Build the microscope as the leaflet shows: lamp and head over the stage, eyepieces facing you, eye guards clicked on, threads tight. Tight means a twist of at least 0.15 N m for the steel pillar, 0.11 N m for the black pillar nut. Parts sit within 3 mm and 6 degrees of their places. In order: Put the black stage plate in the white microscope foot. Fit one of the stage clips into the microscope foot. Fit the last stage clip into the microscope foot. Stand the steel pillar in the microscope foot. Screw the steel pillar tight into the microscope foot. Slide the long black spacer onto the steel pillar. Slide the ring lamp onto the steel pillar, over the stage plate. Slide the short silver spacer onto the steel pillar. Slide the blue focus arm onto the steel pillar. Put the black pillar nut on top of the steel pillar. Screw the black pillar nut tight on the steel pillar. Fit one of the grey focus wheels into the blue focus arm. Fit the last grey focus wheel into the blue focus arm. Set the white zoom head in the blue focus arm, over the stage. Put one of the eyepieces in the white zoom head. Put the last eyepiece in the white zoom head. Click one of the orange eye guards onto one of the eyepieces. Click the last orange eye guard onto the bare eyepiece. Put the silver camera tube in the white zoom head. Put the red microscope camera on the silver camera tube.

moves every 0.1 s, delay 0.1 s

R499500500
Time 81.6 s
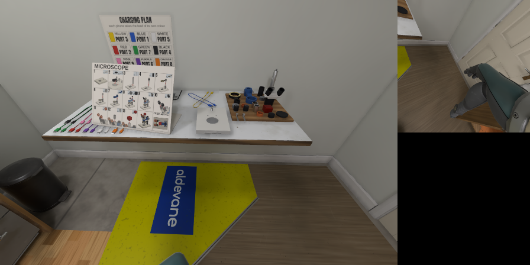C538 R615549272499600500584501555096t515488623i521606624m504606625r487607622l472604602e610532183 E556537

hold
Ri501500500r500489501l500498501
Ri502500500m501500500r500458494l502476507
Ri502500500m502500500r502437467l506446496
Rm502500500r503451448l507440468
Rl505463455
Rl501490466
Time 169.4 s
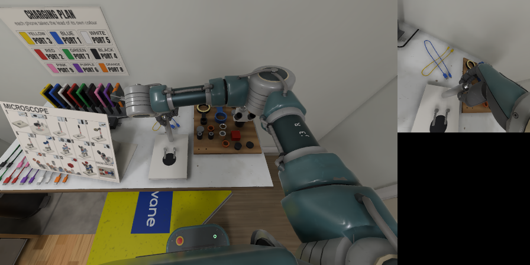C555 R473617348499600500552501585017t513530624i523563625m506561624r490542556l478542551e538558324 E494555

R500501501500557498500e459482495
R500501501500556499500e467497494
R500501501499545499500e477499495
R500501501499531499500t506519494r500501500e485496497
R500501501499517499500
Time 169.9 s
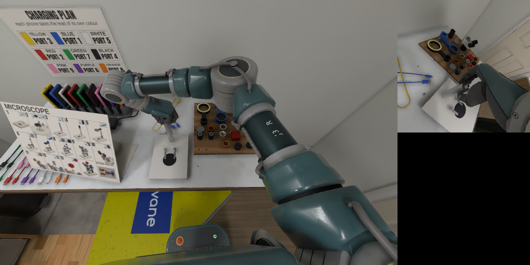C555 R473616348500600500599500510017t513530624i523563625m506561624r490542556l478542551e521553321 E494555

hold
hold
R500501502499497500500t505516495i499492498m500495498
R500501502499493500500t502506498i500497499m500498499
R501501502499485499500t500499500i500501500m500501500
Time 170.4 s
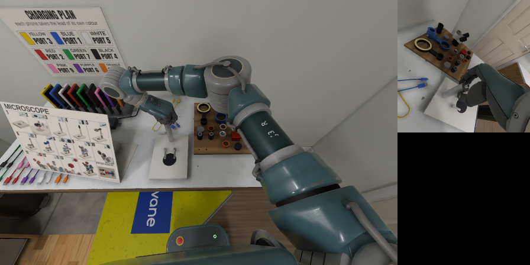C555 R473616348500600500600500504017t514530624i523563625m506561624r490543556l478542551e521553321 E494555

R501501502499475499500e517498505
R500501502499461499500t500499500i500502500m500502500e527501507
R500502501499450499500t500499500i500503500m500503500
R500502501499445499500m500503500
R499502501499444499500t499500499
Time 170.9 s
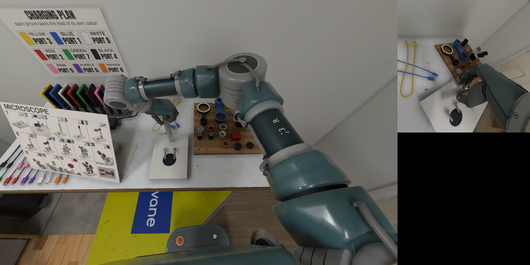C555 R473616348500600500582500557024t514526625i524565625m506563624r490543556l478542551e530552323 E494555

R499502501499444500500
R499501501499444500500t499501499e552486499
R500502501499444499500
R499502500499445499500e552492493
R499502500499447500500
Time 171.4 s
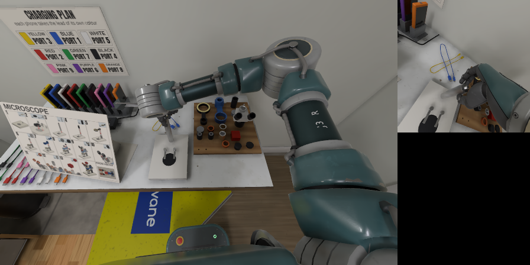C555 R473616348501600500492500600026t514525624i523566625m506565624r490543556l478542551e553546324 E494555

R498501501499450500500m500501500r500499502l500499501e536495492
R499502501499456500500t501500501i500501501m500502501r500498504l501497503
R499502501499463501500i500501500r500499503l500499504
R499502501499467501500i500501500m500502501r500499506l500499503
R499501503500468501500t501500500l501499506
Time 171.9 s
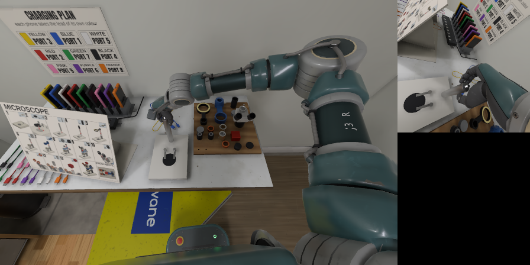C555 R472616348501600499416501554027t514525624i523567625m506567625r490541560l478540554e569544320 E494555

R498502502500469501500r500499505
R498501501499469500500r500500502e506530500
R498501501499468500500r500500502e502540500
R499502501500463500500r500500501e492544501
R498502501500456500500
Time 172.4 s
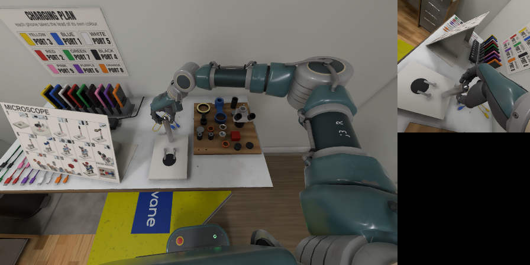C555 R472616348501600500400501497028t515525624i523568625m506568625r490540566l479539559e567560321 E494555

R498502500499451500500
R498502500500447500500
R499502500500451500500
R498501500500463500500
R499501501500477499500
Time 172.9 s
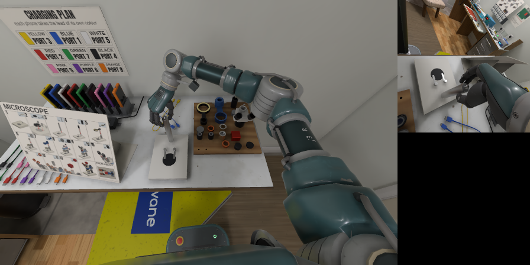C555 R472616347499600499439499421028t515525624i523568625m506568625r490540566l479539559e546566323 E494555

hold
R499502501500497499500
hold
hold
R499502502501503499500t500505500i500496500m500495500
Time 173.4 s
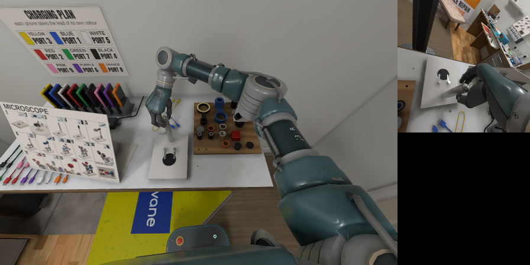C555 R472616347499600499451499413028t515525624i523568625m506568625r490540566l479539559e543565323 E494555

R499502502501508499500e513497500
R499502502500516500500t500505500i500496500m500495500
R498502501500525500500t500501500i500501500m501500500
R499502501500539500500t501508498i500498499m500498499r500500499l500500499e543499497
R499502502500549500500t502515495i499494498m500494497r500500497l500500498
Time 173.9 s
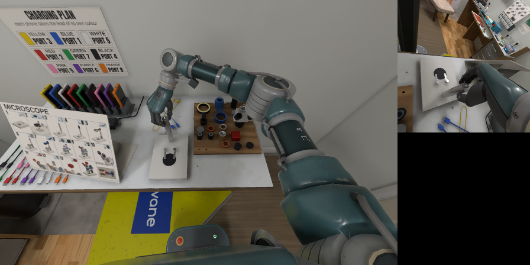C555 R472616348501600500427501432021t514528625i524565625m506563625r490540566l479539559e555565323 E494555

R500501501500549501500t503520493i499491497m499492496l501500497
R499501500500546501500t504518494r500500497e538481493
R499501500501543501500i498490497m500493497r500500497l501501497
R498501500501539500500m500494498r500500497
R498501500500537501500r500500497l500500498
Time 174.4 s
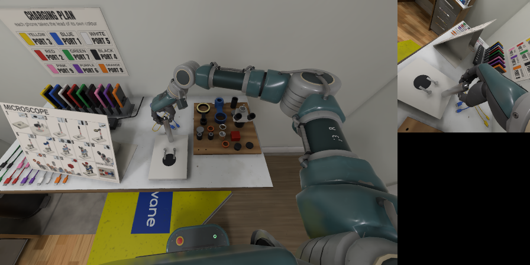C555 R472617348501600500401501511016t513531623i524564625m506561624r490540561l479539555e571557320 E494555

R498501500500537500500r500500497l500500498
R498501501500538500500
R498501501501539500500
R498501501501543500500r500501498l500501499
R498501501501549500500
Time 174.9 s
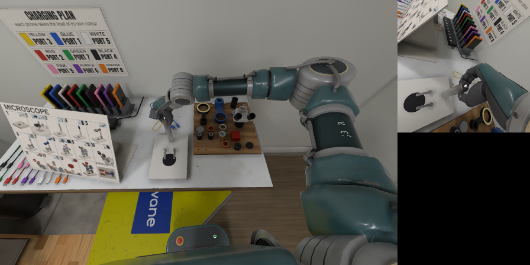C555 R473617348500600499432501573016t513531624i523564625m506560624r491540558l479540553e568554321 E494555

R498501502501554499500
R498501502501556499500i499490497r499501499l500501499
R498501502501556499500
R499501502500556499500e453512502
R499501502500557499500t506519494r500502499e454496500
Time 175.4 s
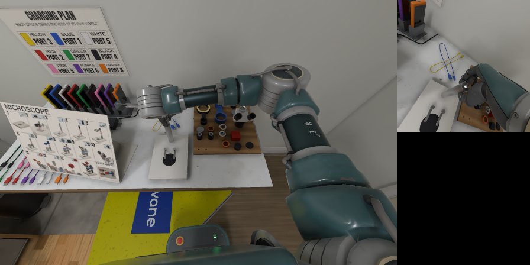C555 R473617348500600499515501599016t512531624i524563625m506560624r490541556l478541551e550560324 E494555

R499501502500557499500e453477499
R499501502501556498500e456473497
R499500502501556498500e462492494
R499501502500549499500
R499501502500536499500e482495496
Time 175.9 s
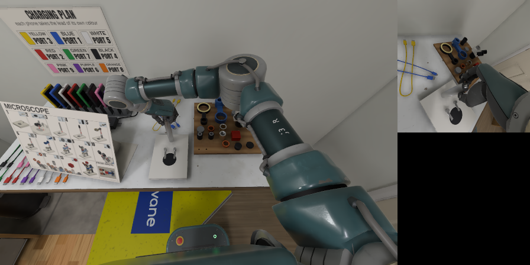C555 R473617348500600500596500528016t512531624i524563625m506560624r490543556l478541551e524556322 E494555

R500501503500522499500
R500500503500510499500
hold
hold
R500501503500497500500t505514496i498493498m500497499
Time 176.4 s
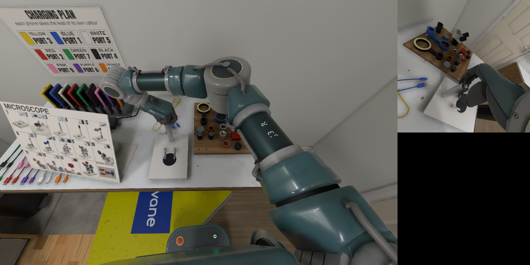C555 R473616347500600499600500501016t512531624i524563625m506560624r490543556l478541551e520554321 E494555

R501501503500493500500t502505499i499498500m500499500
R501501503500485499500t500499500i500501500m500501500
R501501503500475499500t500499500m500502500e516497505
R500502503500461500500t500499500i501502500m500503500e527500507
R499502502499450500500t500500499i500503500m500503500
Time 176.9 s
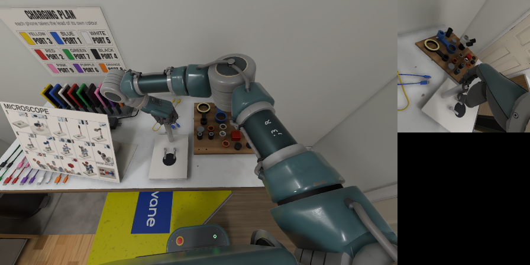C555 R473616348500600500597500523020t512527624i524564625m505561624r490543556l478541551e524553322 E494555

R499501502500445499500t499500499i500502500
R499500502500444499500
R499501501500444499500
R499501501500444500500e552486499
R499502501500444500500
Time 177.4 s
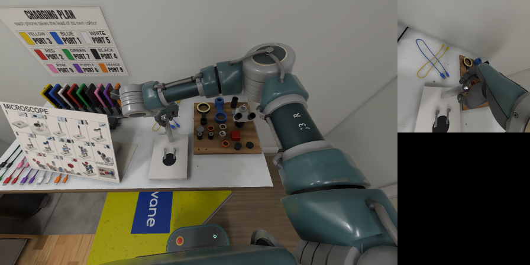C555 R473616348501600499524500597025t512526623i524566625m505564624r490543556l478541551e548547324 E494555

R498501502500444500500e550494494
R498501501500447500500t501500500m500502500r500499501l500499501
R499501501499450500500t502500501i500501501m500503501r500499502l501498503e538492491
R499502501499455500500r500498506l501498505
R498500502500462501500t502500501i500501500m501502501r500499504
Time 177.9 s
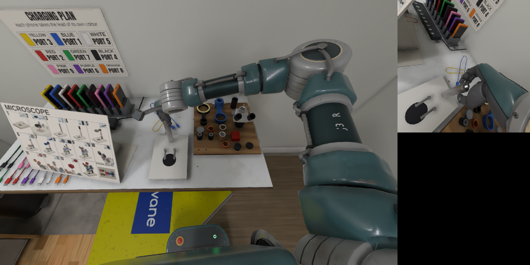C555 R473617348501600499433502574026t513526624i524567625m505566625r490542558l479540553e567544321 E494555

R498501502500467501500
R499502503500469500500i500501500r500500502l500500502
R499501502500469500500m500501500
R498501501500468501500r500500502l500500502e506529500
R498501501499468501500r500500502l500500502
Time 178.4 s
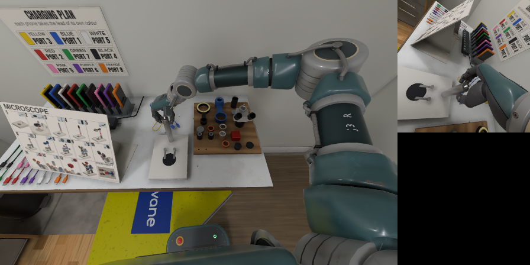C555 R472616348501600500402501522027t515526625i524568626m506568625r490541563l479539557e569550321 E494555

R498502501499463500500r500500502e493550500
R498501500500456500500r500500502e479548502
R500504500500451500500
R498502500500447500500r500499501
R498502500500451499500r500499501
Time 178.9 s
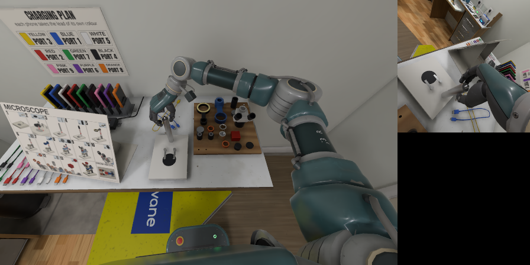C555 R472616348499600500416499446028t515526625i524568626m506568625r490541565l478539559e555567322 E494555

R498502500500463499500e463494504
R499501501500477499500
R499501502500489499500
hold
hold
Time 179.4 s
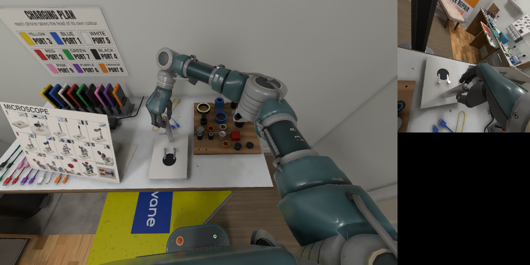C555 R472616348499600499451499413028t515526625i524568626m506568625r490540566l478539559e543566323 E494555

hold
R499502501501503500500t500506500i500494500m500495500
R499502501501508500500
R499501501500516500500t500501500i500494500m500495500
R498501501500525500500t501504498i500498499m500499499
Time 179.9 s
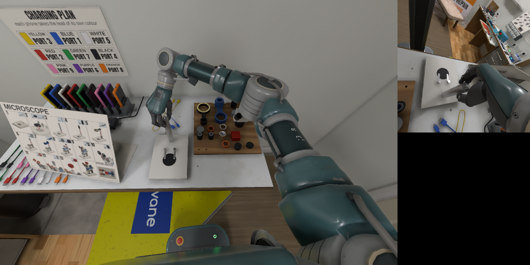C555 R472616348500600500444500417021t514528625i524564626m506564625r490540566l478539559e547567323 E494555

R499502502500539500500t502513496i499495498m500497498r500500498l501500499e544499496
R500502502500549500500t503521494i498492497m500494497r500500497l501500497
R499501501500550500500t503519495r500500497
R498501501500547501500t504519494i498490496m499493497r500500497l501500497e538482493
R499502501500543501500t504518494r500500497
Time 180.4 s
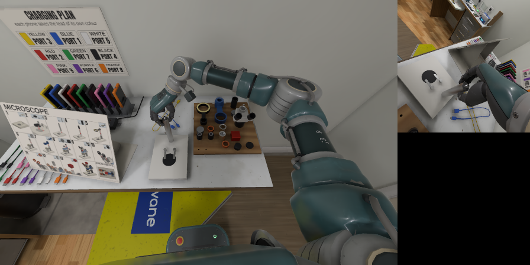C555 R472617348501600500402501481017t513531624i524563625m506562624r490540563l479539556e567563320 E494555

R499502501500540501500i498490497r500500497l500501498
R499501501500538500500m500494498r500500497l500500498
R499502501500538500500
R499502501500539500500r500501497l500501498
R499502502500540500500
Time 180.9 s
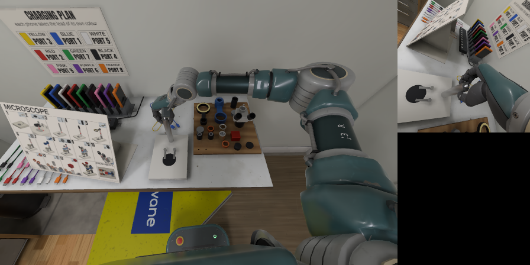C555 R472617348500600500411501546016t514531624i524563625m506562624r491540559l479539553e572556320 E494555

R498502502500545500500e485514504
R499502502500552499500t504518494r499501499l500501499
R499502502500555499500
R499502502501556499500
R500501502501557499500r500502499e453509504
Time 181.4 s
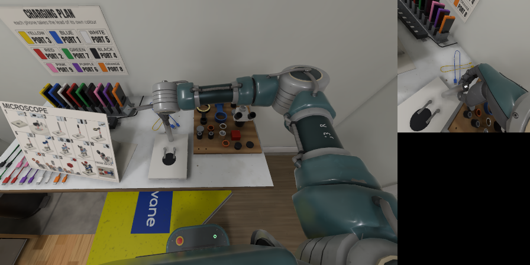C555 R473616348499600499488501599017t513531624i523563625m506561624r490541557l478541551e555561323 E494555

R500502502500557499500e452500502
R500502502499557499500e452483501
R500502501499557498500e453472499
R500502502499557498500e457477496
R500501502500556498500e464491494
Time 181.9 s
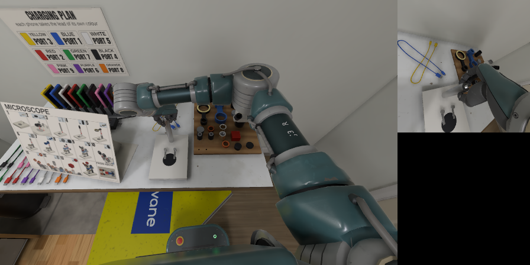C555 R473617348499600500580501560017t513530624i523563625m506561624r490543556l478541551e530555323 E494555

R500501501500547499500e474495495
R500501501499534499500t506519494e485493496
R500501501499519499500
R500501501499508499500
hold
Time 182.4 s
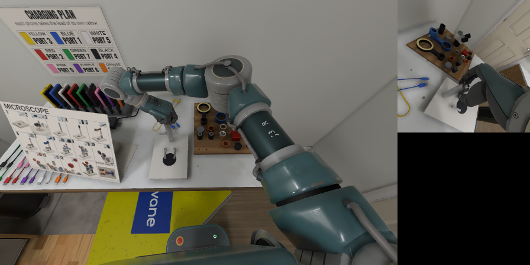C555 R473617348500600501600500503017t513530624i523562625m506561624r490543556l478541551e521554321 E494555

hold
R501501501499497499500t504513496i499494498m500496498
R501501501499493499500t501503500i500499500m500499500
R501501502499485499500t500499500i500501500m500501500
R501502502498475499500i500502500m500502500e517498505
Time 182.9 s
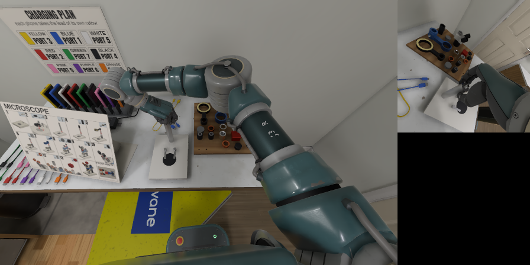C555 R473617348500600501600500506018t514529624i523563625m506561624r490543556l478541551e521553321 E494555

R500502502498461499500t500499499i500502500m500503500e527502507
R500502501499450500500t499500499i500503500m500503500
R500502500499445500500t499500499i500503500m500503500
R499501501499444499500t499500500
R499502501500444499500
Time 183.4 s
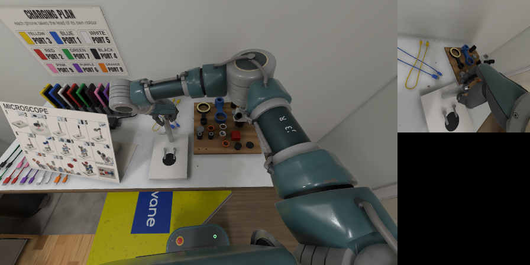C555 R473616348500600500561501579026t513525624i523567625m506565624r490543556l478541551e539549324 E494555

R499501501500444499500e550486499
R499502500499444499500
R499501501499445500500e551491493
R500502501499447500500r500499502l500499502
R499501501499450500500t501500500m500501501r500498504
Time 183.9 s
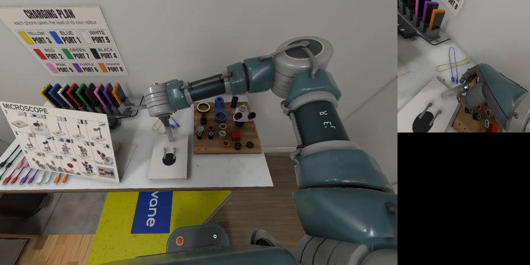C555 R473616348501600500463501593026t513525624i523567625m506566624r490543556l478541551e562544322 E494555

R499502501499456500500t502500500i500501500m501502501r500497505l500498505e527494493
R499502502500463500500r500499506l500499503
R498502502500467501500
R499502502499469501500r500501503l501500502
R499501502499469500500r500500502
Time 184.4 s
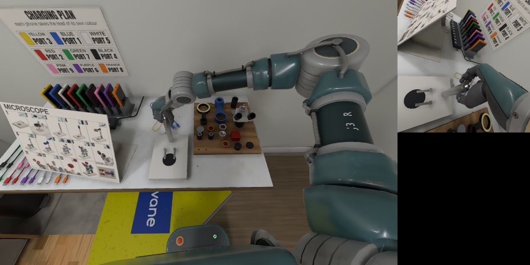C555 R472617348501600500410501544028t515525624i523568625m506568625r490541564l478539556e569544320 E494555

R498501501500468500500e506530500
R497501501500468500500r500499501l500500502
R498501501500463500500e494548500
R498501500500456500500r500500501e482546501
R500504500499451500500
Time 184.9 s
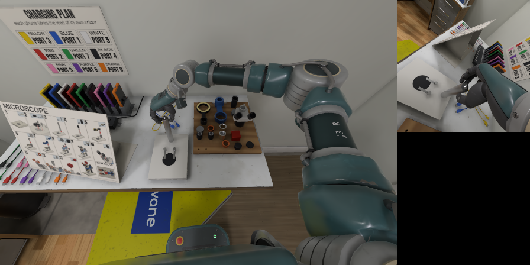C555 R472616348500600500402500481028t515525624i523568625m507568625r490540566l478539559e564564321 E494555

R499502501499447500500
R498502500500451500500
R498502500500463499500
R499502501500477499500
R499502501500490499500
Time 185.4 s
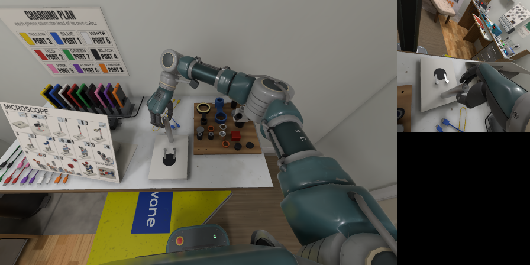C555 R472617348499600499446499416028t515525624i523568625m507568625r490540566l478539559e544567323 E494555

R500501501501497499500
hold
R499502502500500499500
hold
hold
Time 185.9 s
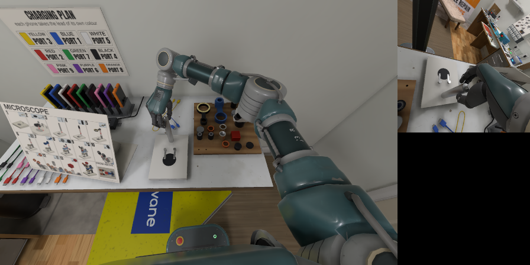C555 R472617348500600500451499413028t515525624i523568625m507568625r490540566l478539559e543567323 E494555

R499501501500503500500t500504500i500495500m500496500e508496501
R499501501500507500500
R499501501500516500500t500504500i500495500m500495500
R498502501500526500500t500499500i500498500m500499500
R499502502500539500500t501507498i500497499m500498499r500500499e544499496
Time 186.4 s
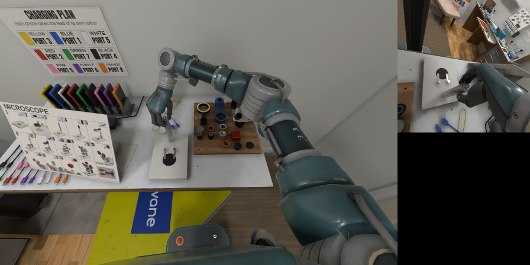C555 R472616348500600500436500423021t514528624i524563625m507563625r490540566l478539559e550567323 E494555

R499502502500549500500t502515496i499494498m499495498r500500497l500500497
R499501501500550500500t503520494i499491497m499493497l501500497
R499501501501547501500t503518495r500500497e538483493
R499501501501543501500t504518495i498490497m500492497r500500497l501501498
R499501501500539501500i498490497r500500497l501501498
